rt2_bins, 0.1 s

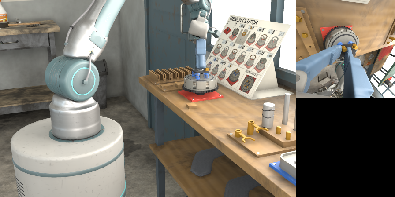R 559 60 105, -22 -36 -90, -45 -78 43, 13. Base. Camera -291 -1059 437, 46 83 -31, 87 -49 -3

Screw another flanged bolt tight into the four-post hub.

0 128 128 128 128 128 129 255 128 128 128
